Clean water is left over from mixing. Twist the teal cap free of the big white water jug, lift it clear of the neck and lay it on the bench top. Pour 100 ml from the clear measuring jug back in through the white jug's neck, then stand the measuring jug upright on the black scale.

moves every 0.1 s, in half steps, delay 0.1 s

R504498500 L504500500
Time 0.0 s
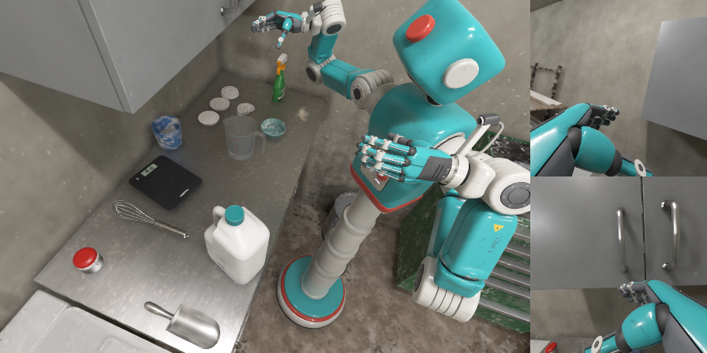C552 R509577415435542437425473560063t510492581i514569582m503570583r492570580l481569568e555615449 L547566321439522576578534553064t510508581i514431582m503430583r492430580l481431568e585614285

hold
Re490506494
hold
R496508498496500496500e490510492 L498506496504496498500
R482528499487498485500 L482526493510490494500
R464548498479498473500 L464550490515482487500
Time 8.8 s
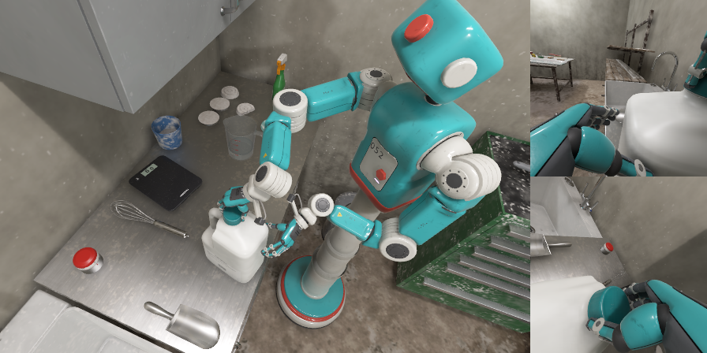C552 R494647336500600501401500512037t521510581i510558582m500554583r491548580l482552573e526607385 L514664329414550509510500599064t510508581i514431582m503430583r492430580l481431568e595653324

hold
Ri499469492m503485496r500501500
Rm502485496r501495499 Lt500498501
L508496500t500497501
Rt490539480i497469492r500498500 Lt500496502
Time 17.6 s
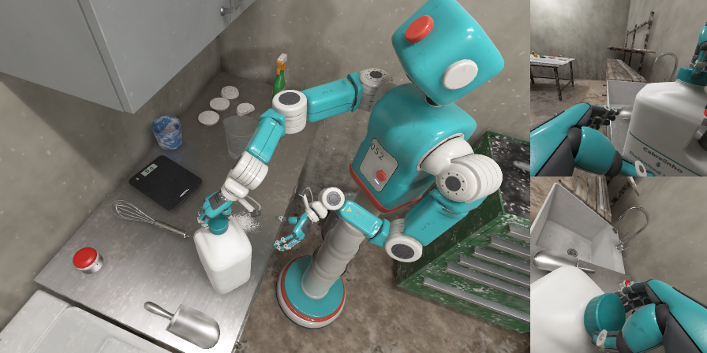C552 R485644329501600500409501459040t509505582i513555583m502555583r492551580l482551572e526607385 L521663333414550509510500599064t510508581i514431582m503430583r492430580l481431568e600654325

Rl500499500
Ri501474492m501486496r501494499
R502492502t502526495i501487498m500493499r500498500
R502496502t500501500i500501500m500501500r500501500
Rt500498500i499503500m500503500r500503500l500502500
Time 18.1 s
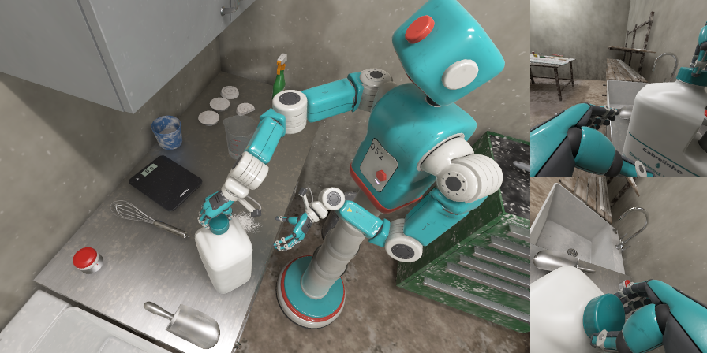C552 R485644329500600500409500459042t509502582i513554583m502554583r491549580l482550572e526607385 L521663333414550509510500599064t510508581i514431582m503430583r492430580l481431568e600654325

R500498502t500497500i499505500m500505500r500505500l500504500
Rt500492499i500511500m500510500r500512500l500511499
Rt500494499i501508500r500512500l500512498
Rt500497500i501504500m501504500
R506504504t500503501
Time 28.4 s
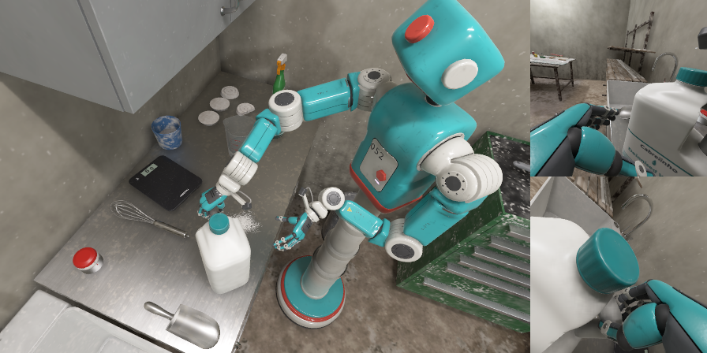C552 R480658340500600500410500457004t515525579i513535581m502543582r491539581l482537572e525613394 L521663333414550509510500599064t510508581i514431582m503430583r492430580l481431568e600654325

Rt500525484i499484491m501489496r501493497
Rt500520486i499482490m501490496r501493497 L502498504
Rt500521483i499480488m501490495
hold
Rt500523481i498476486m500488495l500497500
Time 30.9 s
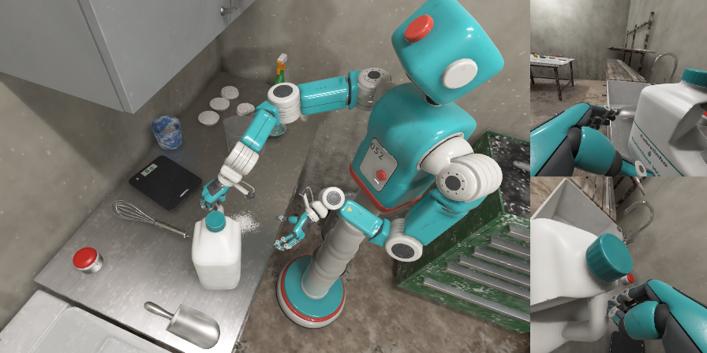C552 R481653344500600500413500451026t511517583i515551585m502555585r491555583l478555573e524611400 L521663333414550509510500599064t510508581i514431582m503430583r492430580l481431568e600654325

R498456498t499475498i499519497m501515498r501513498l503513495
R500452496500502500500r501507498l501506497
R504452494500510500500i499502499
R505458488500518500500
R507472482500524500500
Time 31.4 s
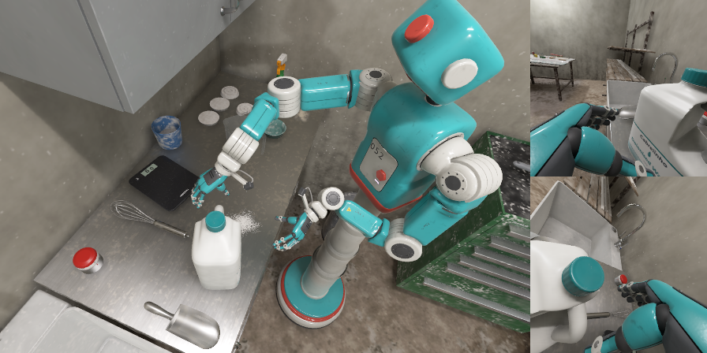C552 R480641343500600500409500458063t510492581i514568583m503570583r492570580l481569568e523606398 L521663333414550509510500599064t510508581i514431582m503430583r492430580l481431568e600654325

R509484478500530502500
R511494477500532502500
R511498477500532500500
R509498478500532500500
R509498478500532500500
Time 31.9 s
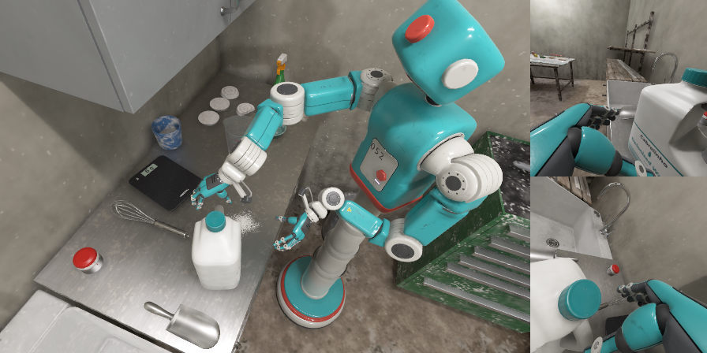C552 R482639336500600500401500486063t510492581i514567583m503570583r492570580l481569568e525605387 L521663333414550509510500599064t510508581i514431582m503430583r492430580l481431568e600654325

R511498479500530500500
R509500482500528500500
R509502482500526500500
R509506486500522500500
R508516492500516500500
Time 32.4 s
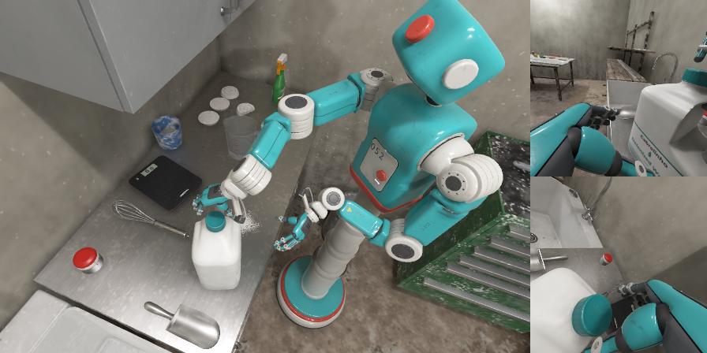C552 R483640331500600500401500511063t510492581i514567583m503570583r492570580l481569568e530604375 L521663333414550509510500599064t510508581i514431582m503430583r492430580l481431568e600654325

R506524498500508500500
R504524502
R504522504
R504518506
R506512504
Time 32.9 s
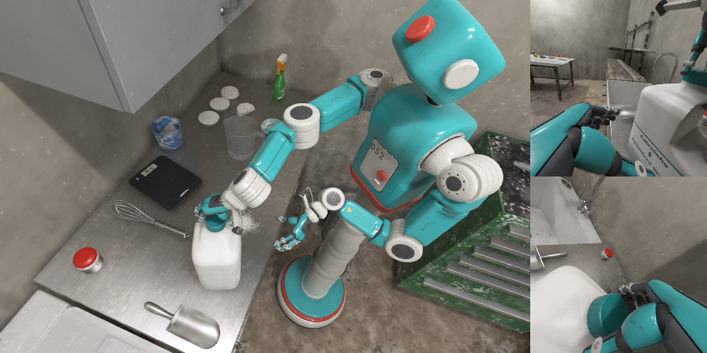C552 R483646330500600500401500515063t510492581i514567583m503570583r492570580l481569568e532607372 L521663333414550509510500599064t510508581i514431582m503430583r492430580l481431568e600654325

R506504504
hold
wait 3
R504498506
R504498508
hold
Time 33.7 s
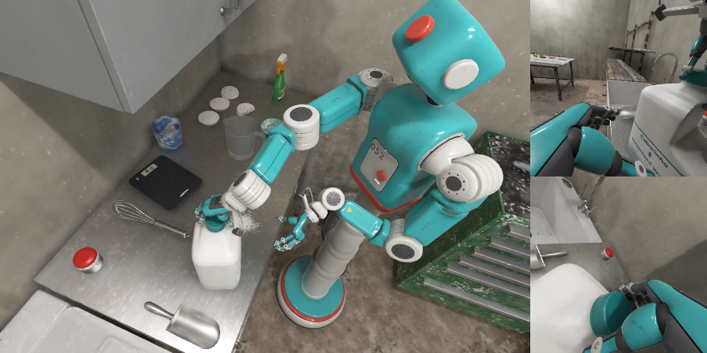C552 R483647330500600500401500515063t510492581i514567583m503570583r492570580l481569568e532607372 L521663333414550509510500599064t510508581i514431582m503430583r492430580l481431568e600654325

hold
R502498504
R498498504
hold
hold
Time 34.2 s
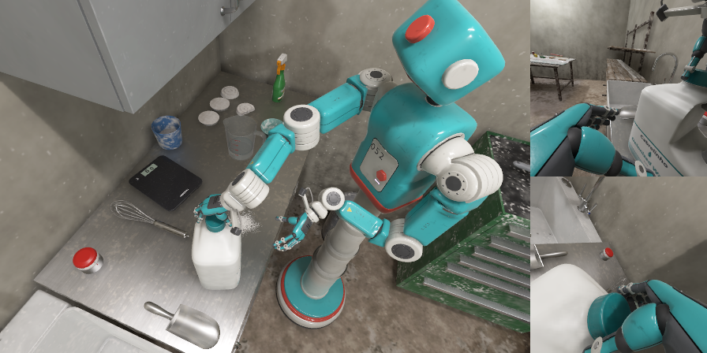C552 R482647330500600500401500515063t510492581i514567583m503570583r492570580l481569568e532607371 L521663333414550509510500599064t510508581i514431582m503430583r492430580l481431568e600654325

R504498504
hold
hold
Rt500507501i500498500m500495500r500495500l501496502
Ri500498500
Rt500506501i500498500r500496500
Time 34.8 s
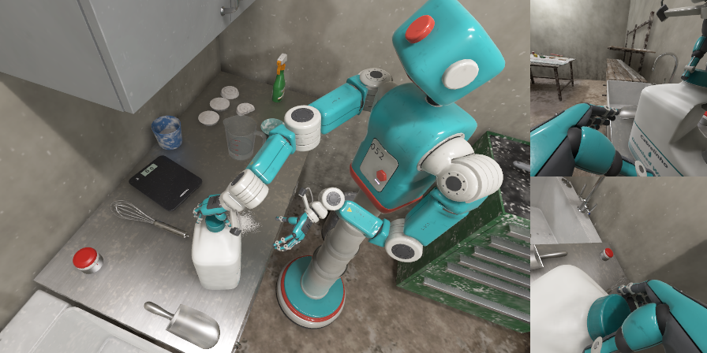C552 R482647330500600500401500515060t510496582i514565584m503567583r492567580l482567569e532607371 L521663333414550509510500599064t510508581i514431582m503430583r492430580l481431568e600654325

Rt500499500i500499499m500495500r500495500l500498501
Ri500500499
Rt500499500i500502499m500495500r500496500l500498501
Ri500503498m500495500r500495500l500498501
Ri500503498m500495500l500498501
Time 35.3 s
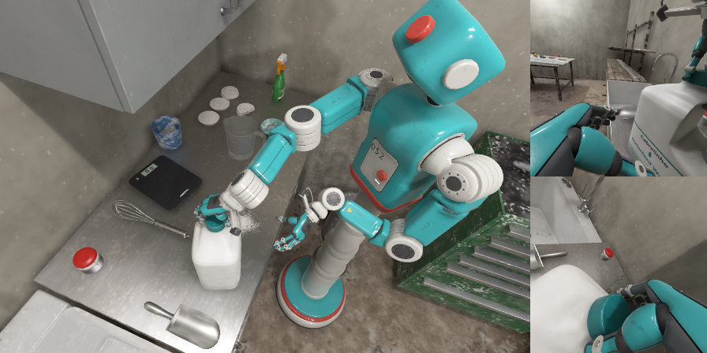C552 R482647330500600500401500515054t510496582i514560585m503560583r492561580l482563570e533607371 L521663333414550509510500599064t510508581i514431582m503430583r492430580l481431568e600654325

Ri500503498m500495500r500495500l500497501
Ri500507498m500495500r500495500l500496501
Rm500495500r500495500l500496501
Rm500495500r500495500l500493501
Rt500508501i500501500m500498499r500501500l500498500
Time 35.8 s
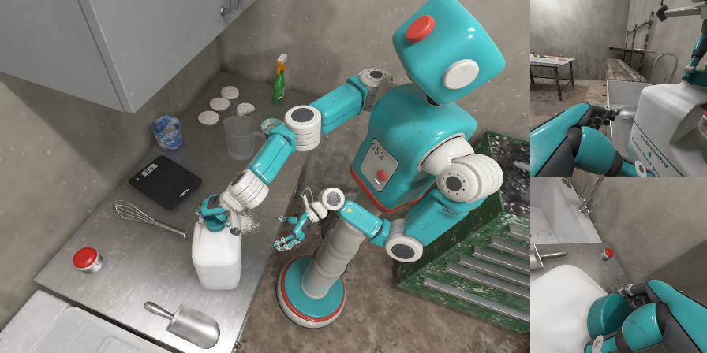C552 R482647330500600500401500515053t510496582i514564584m503553583r492553580l482558572e533607371 L521663333414550509510500599064t510508581i514431582m503430583r492430580l481431568e600654325

Rt501528499i500489501m500494498
Rt503544492i500479501m500489497
Rt503546488i500477500m500486496
Rt503542487i499483498m501481494r500499500l500499500
Ri499481496m501480493
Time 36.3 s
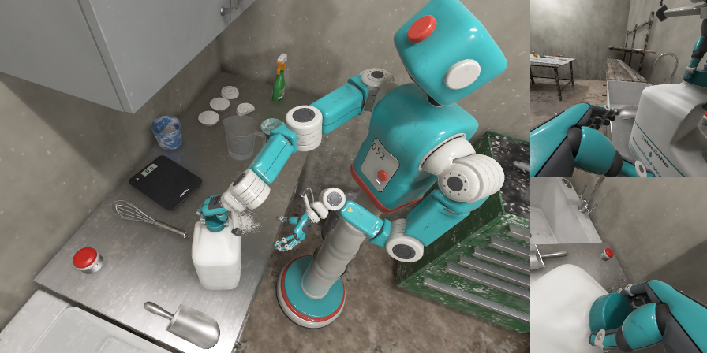C552 R483647330500600500401500515041t511504583i514556585m502555583r492555580l482556572e533607371 L521663332414550509510500599064t510508581i514431582m503430583r492430580l481431568e600653325

Rt502541486
Ri500483497
hold
hold
R496498506
R492498508500496500500
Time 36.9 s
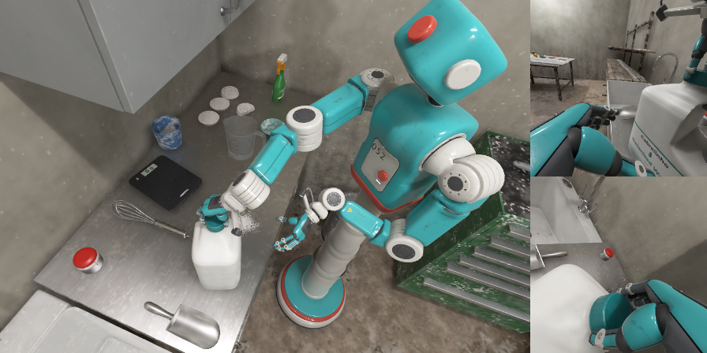C552 R482647330500600500401500515040t511504583i514554584m502554583r492554580l482555572e533607370 L521663332414550509510500599064t510508581i514431582m503430583r492430580l481431568e600653325

R490498508500492500500
R490498508500488502500
R494498508500480502500
R496498506500474500500
R498496506498472500500t497541486m501481494
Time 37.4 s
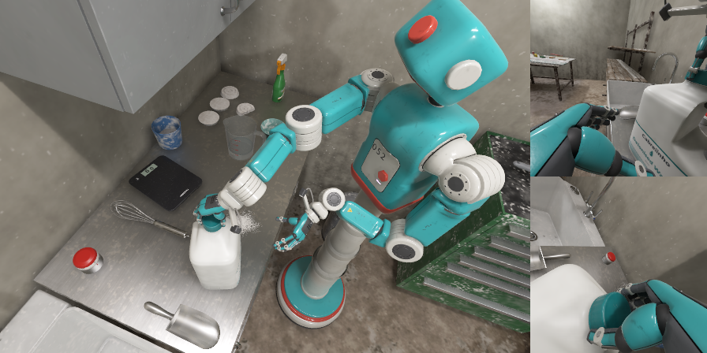C552 R481647330500600501400500503040t515504583i514554584m502553583r492554580l482555572e531607374 L521663332414550509510500599064t510508581i514431582m503430583r492430580l481431568e599653325

R500496504498472502500
R500496502500476502500t494541486m502482494
R502496500500482502500
Re496492506
R504494496m502479493r500493499
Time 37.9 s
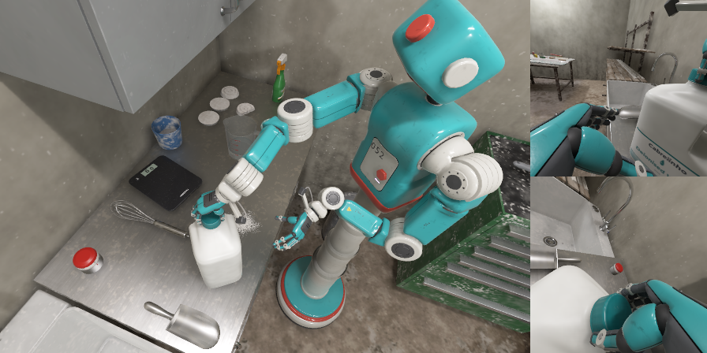C552 R480647332500600500401500484040t506505583i514554584m502556583r492555580l482555572e528608379 L521663333414550509510500599064t510508581i514431582m503430583r492430580l481431568e600653325

R506494494500498500500
Rt506540487m501477492
R508494496
R508494496t509540487
hold
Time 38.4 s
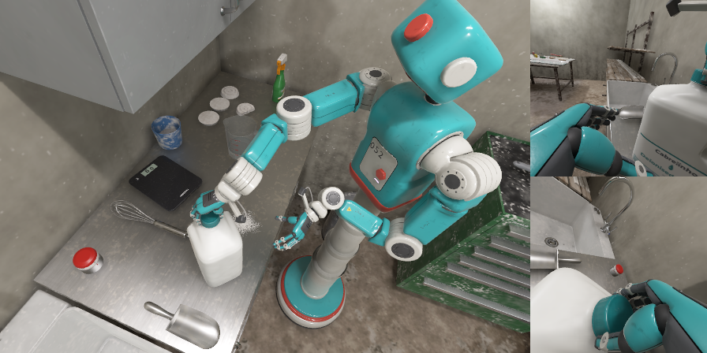C552 R480647331500600500401500483040t504505582i514554584m503556583r491554580l482555572e528607379 L521663333414550509510500599064t510508581i514431582m503430583r492430580l481431568e600653325

hold
Rt510540486i498483497
hold
Rt511541486r500494499
hold
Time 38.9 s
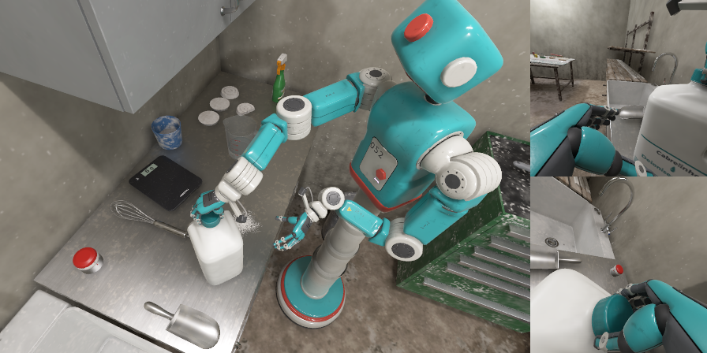C552 R480647331500600500402500483040t505505582i513554584m503555583r491553580l482555572e528607379 L521663333414550509510500600064t510508581i514431582m503430583r492430580l481431568e600653325

Rt512541486m500478493r500496500
hold
hold
Rm502479493r501498500
Rr501500500
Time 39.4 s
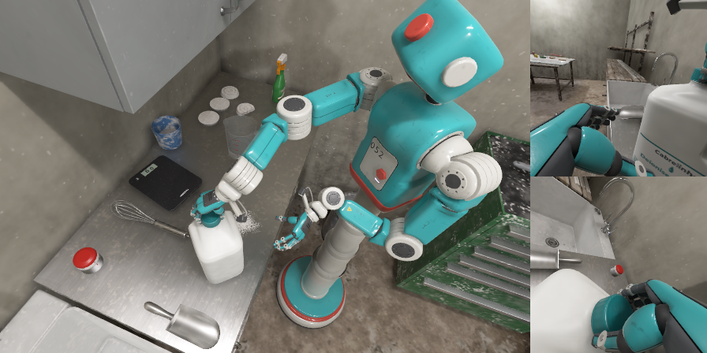C552 R480646331500600500402500482040t509504583i512554584m501555583r491552580l482555572e528607379 L521663333414550509510500600064t510508581i514431582m503430583r492430580l481431568e600653325

hold
Rr500498500
Rr500496499
hold
Rr500499500
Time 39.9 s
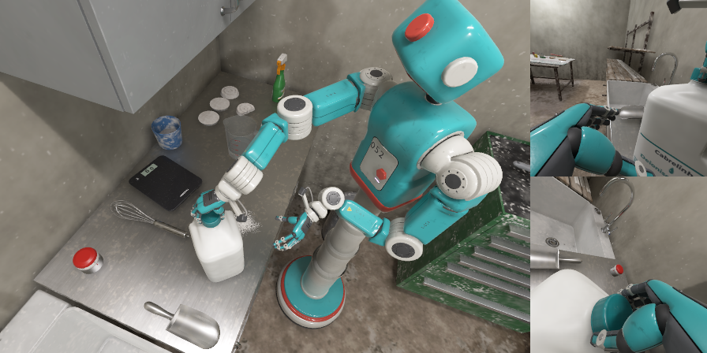C552 R480646332500600501402500482040t509504583i512554584m502555583r491552580l482555572e528607379 L521663333414550509510500600064t510508581i514431582m503430583r492430580l481431568e600653325

hold
hold
hold
hold
hold
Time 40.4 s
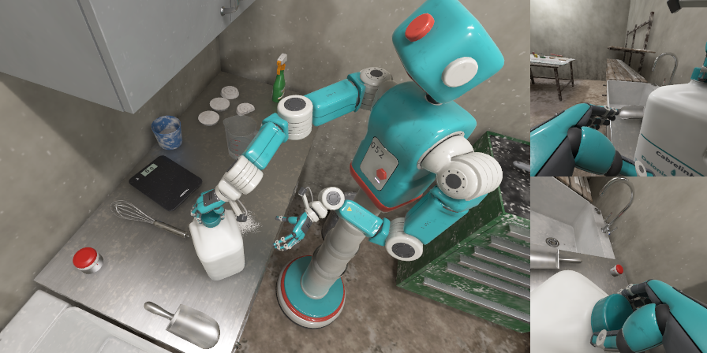C552 R480646332500600501402500483040t509504583i512554584m502555583r491553580l482555572e528607379 L521663333414550509510500600064t510508581i514431582m503430583r492430580l481431568e600653325

hold
hold
hold
hold
hold
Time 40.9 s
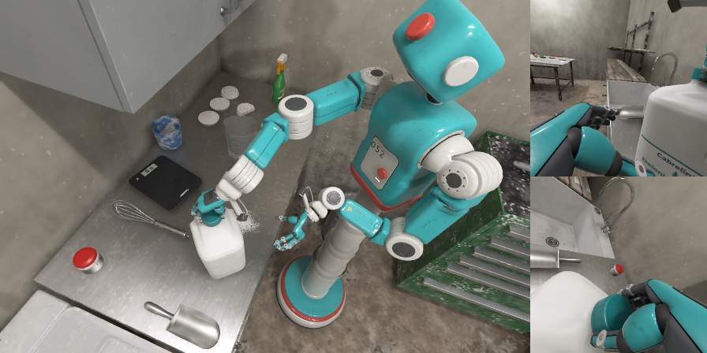C552 R480646332500600501402501483040t509504583i512553584m502554583r491553580l482555572e528607378 L521663333414550509510500600064t510508581i514431582m503430583r492430580l481431568e600653325

hold
hold
hold
hold
hold
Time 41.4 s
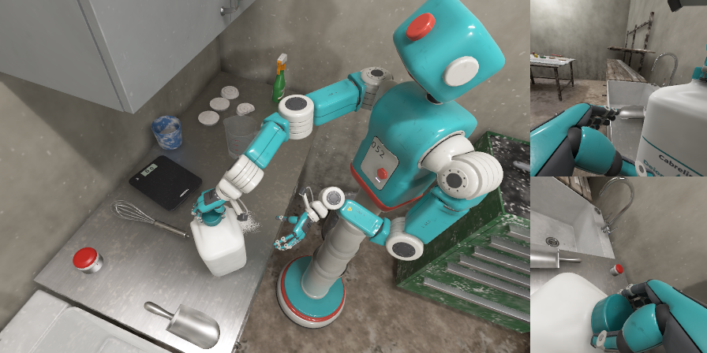C552 R480646332501600501402501483040t509504583i512553584m502554583r491553580l482555572e528607378 L521663333414550509510500600064t510508581i514431582m503430583r492430580l481431568e600653325

hold
hold
Ri500485498
hold
hold
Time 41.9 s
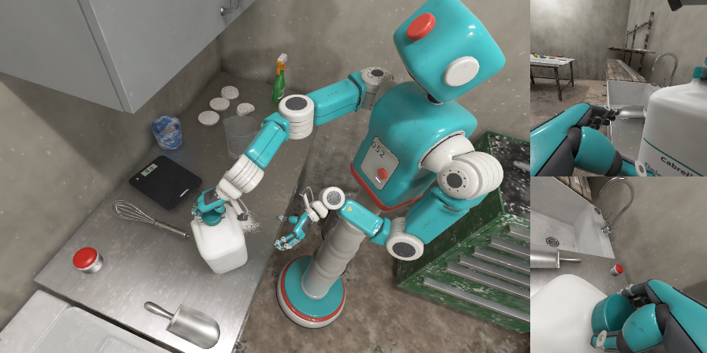C552 R480645332501600501402501483040t509504583i512553584m502554583r491553580l482555572e528607378 L521663333414550509510500600064t510508581i514431582m503430583r492430580l481431568e600653325

hold
hold
hold
hold
hold
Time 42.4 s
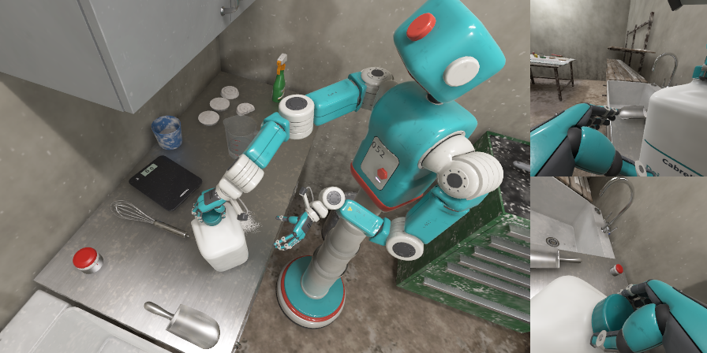C552 R480645332501600501402501483040t509504583i512553584m502554583r491553580l482555572e528606378 L521663333414550509510500600064t510508581i514431582m503430583r492430580l481431568e600653325

hold
hold
hold
hold
R500508492
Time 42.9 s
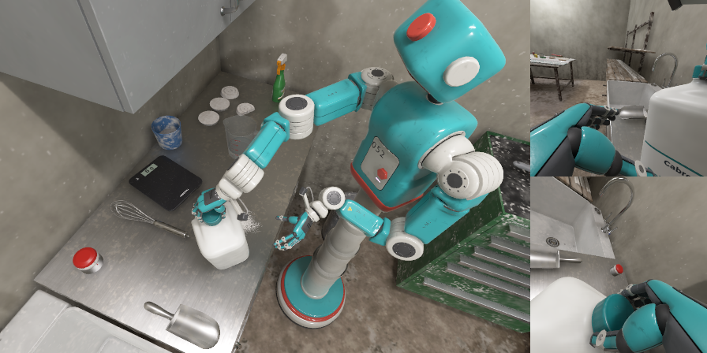C552 R480645332501600501402501483040t510504583i512553584m502554583r491553580l482555572e528606378 L521663333414550509510500600064t510508581i514431582m503430583r492430580l481431568e600653325

hold
hold
hold
hold
hold
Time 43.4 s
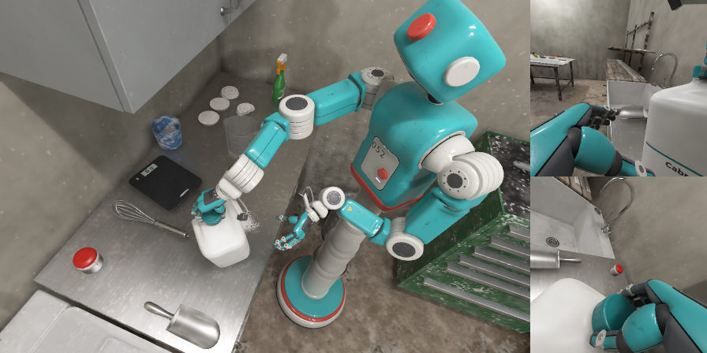C552 R480645332501600501402501483040t510504583i512553584m502554583r491553580l482555572e528606378 L521663333414550509510500599064t510508581i514431582m503430583r492430580l481431568e600653325

hold
hold
hold
hold
Rt506541486i501485498m502481494
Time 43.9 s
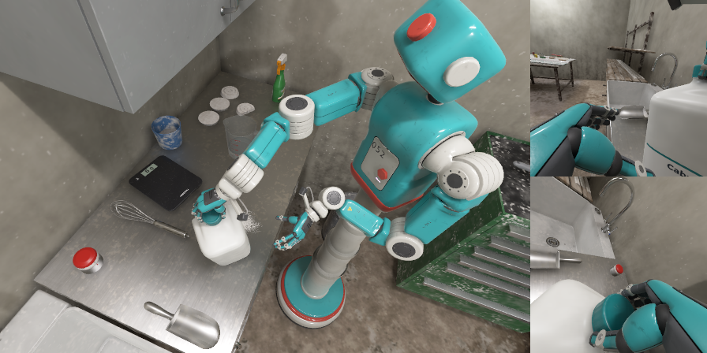C552 R480645332501600501402501483040t510504583i512553584m501554583r491552580l482555572e528606378 L521663333414550509510500599064t510508581i514431582m503430583r492430580l481431568e600653325

hold
hold
hold
hold
hold
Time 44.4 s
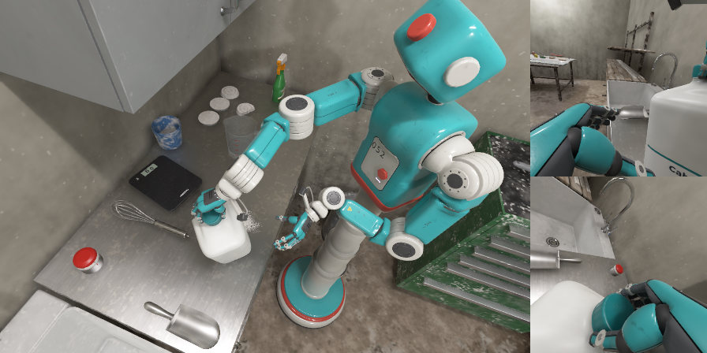C552 R480645332501600501402501483039t510504583i514553584m502554583r491552580l482555572e528606378 L521663333414550509510500599064t510508581i514431582m503430583r492430580l481431568e600653325

hold
hold
hold
hold
Rt504533493i499489499m501486497r500501500
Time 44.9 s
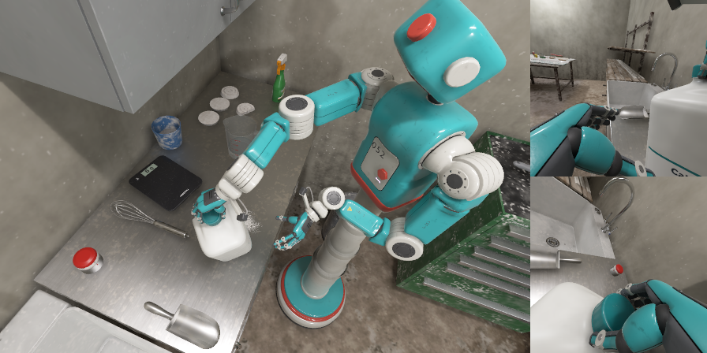C552 R480645332501600501402501483040t510503583i514553584m502554583r491552580l482555572e528606378 L521663333414550509510500599064t510508581i514431582m503430583r492430580l481431568e600653325

Rt501512500i499496500m501495499r500501500
Rt500499500i500501500m500501500l500501500
Rt501497500i500503499m501503500r500503500l500503500
Rt501494500i500508499m500506500r500506500l500505499
Rt500489499i500521496m500516500r500515500l500512496
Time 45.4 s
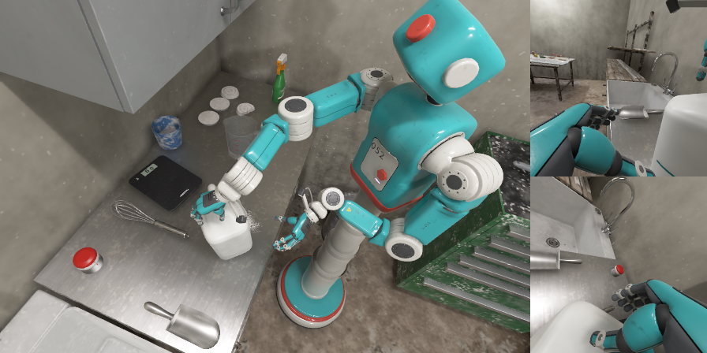C552 R479647330501600500402501483043t510502583i514554584m502555583r491555580l482558572e528607378 L520663332414550509510500600064t510508581i514431582m503430583r492430580l481431568e600653325

Ri500517497r501512500
Ri500509498r501508500
Rm501503500r501504500
Ri500499501
hold
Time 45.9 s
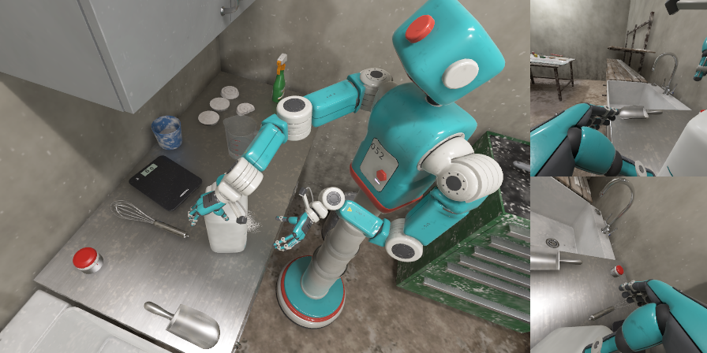C552 R480646331500600500402500482063t510493581i514571581m502570583r492569581l482568568e528607379 L521663333414550509510500599064t510508581i514431582m503430583r492430580l481431568e600654325

hold
Ri500499500
hold
hold
R506490506 L500500506500502502500t500492501i500505501m500505500r500505500l500504502
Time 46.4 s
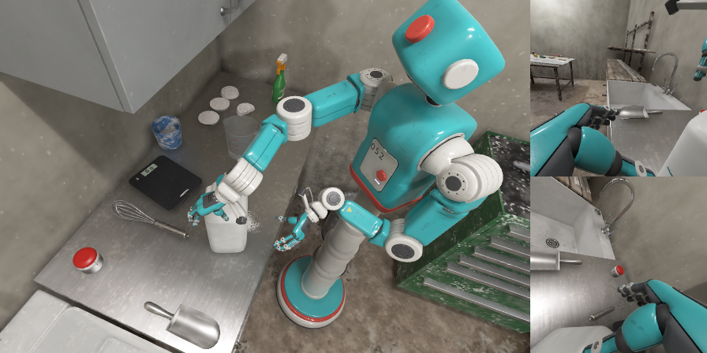C552 R480646330500600500402500482063t510492581i514567583m503570583r492570581l482568568e528607379 L521663333414550509510500599064t510508581i514431582m503430583r492430580l481431568e600654325

R506480510 L499500512
R507474514 L499500516500502504500i500506500m500505500r500505500
R509472516 L497500518500504504500t500496500i500504500m500505500r500505500
R511472524500504500500 L497500520500506504500t500495500i500504500m500505500r500505500l500504502
R511474532500510500500 L495500522500504504500i500504500m500505500r500505500l500512503
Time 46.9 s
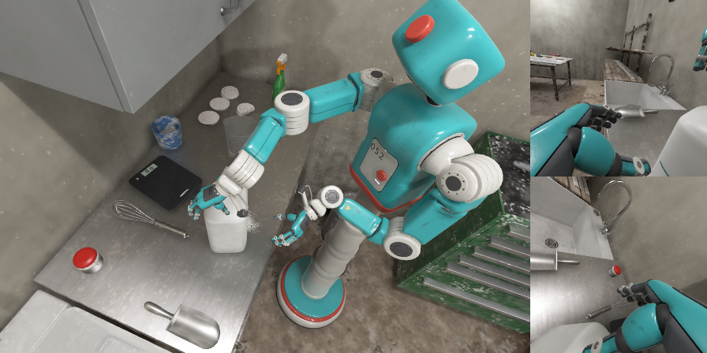C552 R481641333500600500401500483063t510492581i514567583m503570583r492570581l482568568e526604384 L520663336413548511513500599052t510499582i514438583m503437583r492437580l481435570e599654327

R512482540500516500500 L495500526502504506500t500495500i500504500m500505500r500505500l500509502
R512492544500520500500 L493500528502506506500t500496500i500504500m500505500r500505500l501504501
R512498548500522500500 L493502526500506506500t500496500i500504500m500505500r500505500l500504500
R514500547500522500500 L493502524500506506500t500496500i500504500m500505500r500505500
R514502545500522500500 L491500522500506506500t500496500i500504500m500505500r500505500
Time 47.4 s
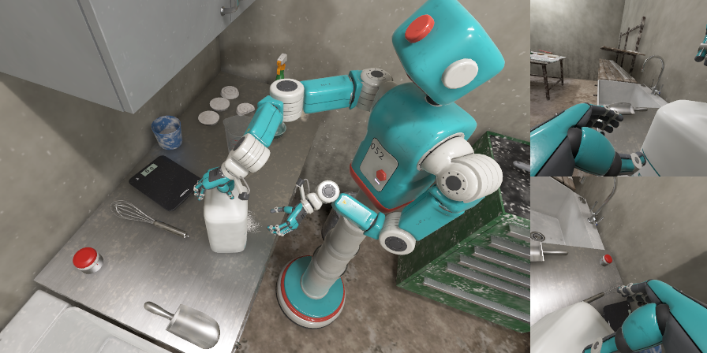C552 R483638344500600500400500500063t510492581i514567583m503570583r492570581l482568568e523604395 L517664343411543516518500598038t510493582i514445583m503445583r492445580l482447573e597653331

R512502544500522500500 L489500519502504504500t500496500i500505500m500505500r500505500l500503500
R512500542500520500500 L487502515502504504500t500496500i500505500m500505500r500505500l500504500
R512502540500520500500 L486502511500504504500t500496500i500505500m500505500r500505500
R511508534500516500500 L486500509500504504500t500496500i500506500m500505500r500505500l500504500
R509514526500512500500 L486500507t500495500i500506500m500505500r500505500l500505500
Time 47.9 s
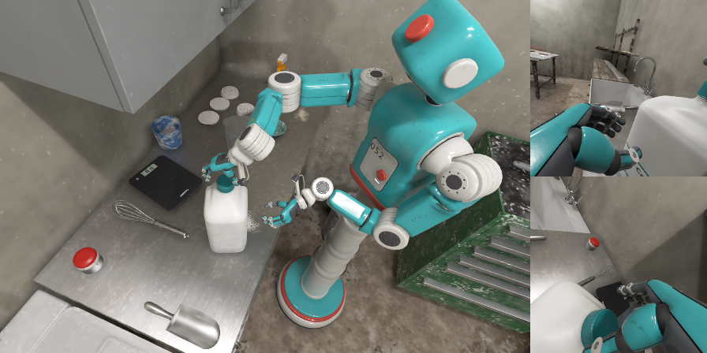C552 R485639356500600500402500519063t510492581i514567583m503570583r492570581l482568568e523605403 L513664348410540520522500598025t510487582i514452583m503453583r492453580l481452572e594653333

R507520514500508500500 L488500505500502502500t500495500i500506500m500505500r500505500l500505500e478494495
R506524506 L488500503500502502500t500495500i500506500m500505500r500505500l500506500e476492491
R504522500 L490500500t499495500i500506500m500505500r500505500l500506500e478492493
R504518500 L492500500t499495500i500506500m500505500r500505500l501506500e482492495
R504514500 L494500500500502502500t500495500i500506500m500505500r500505500l501506500e484494495
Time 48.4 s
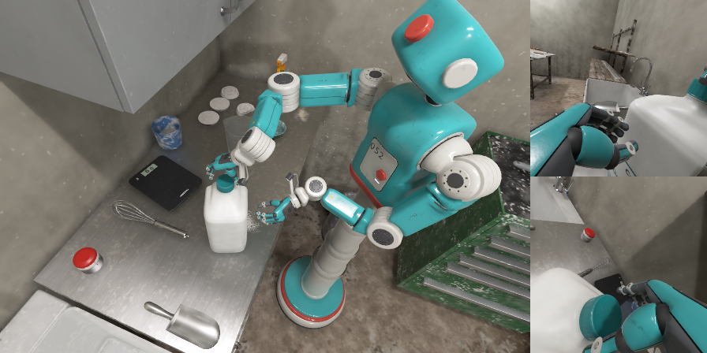C552 R486645359500600500403500524063t510492581i514567583m503570583r492570581l482568568e523608405 L509664349410538521523500597009t510480582i514461583m503461583r492460580l481461573e589651332

R504512500 L496498500t500494500i500506499m500505500r500505500e486494495
L500498500t500494500m500505500r500505500e488496497
Lt500494500
Lt501488495i499507497m500503498
Lt504474485i498515493m500507496
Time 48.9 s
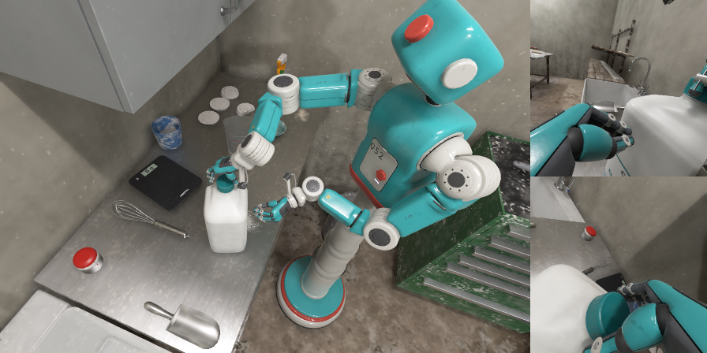C552 R486647359500600500403500524063t510492581i514567583m503570583r492570581l482568568e524609405 L508664350410538522524500597000t510473583i514467583m503467583r492467580l482466573e587650331

Lt505472481i498518491m501508495
Lt504484491i499512495m501505498
R504500498 Lt502499500i499503499m501502500
R504500496 L504498498t501505502i500499500m501500500
Lt501504503i501499500
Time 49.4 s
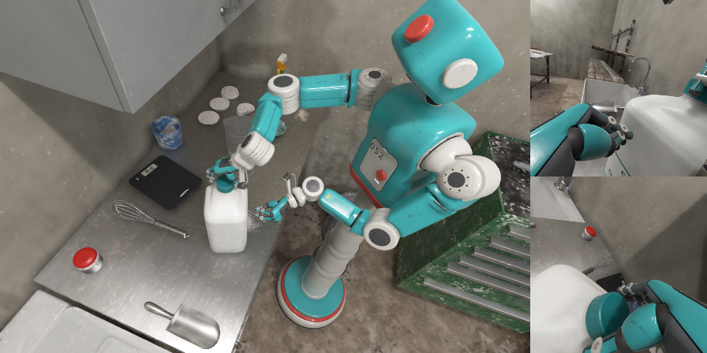C552 R486647359500600500403500524063t510492581i514567583m503570583r492570581l482568568e524609404 L508664350410538522524500597000t508464579i513471581m502468583r492468580l482466573e587651331

R504498498 Li501499499m501501499
Lt500503502i501500499
Lt500503501i500499499
Lt499503501i500499499
hold
Li501500499
Lt498503501
Li501500500
hold
hold
Lt498504501
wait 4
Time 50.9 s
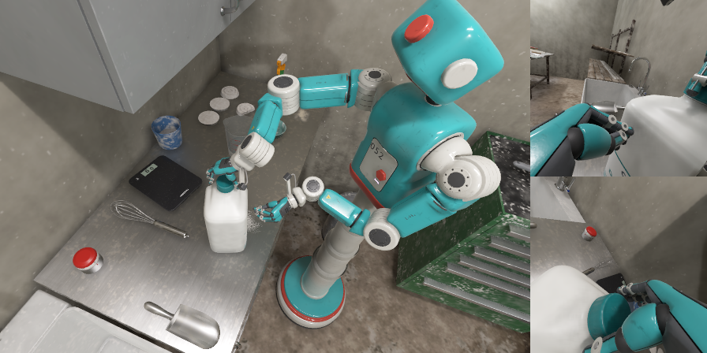C552 R485647358500600500403500524063t510492581i514567583m503570583r492570581l482568568e524609404 L508664349410538522524500597000t510466581i516468582m503469582r492468580l482466573e587651331

hold
hold
Lt497503501
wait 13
Li500499500
hold
hold
hold
Lt497504500i501500500
hold
hold
Lt497502501
Lt497501501i500500499m500501500
hold
Lt497503501i500499500m501500500
Rt500507501i500499500m500495500r500495500l500496502 Lt497504501m500499500
Ri500498500
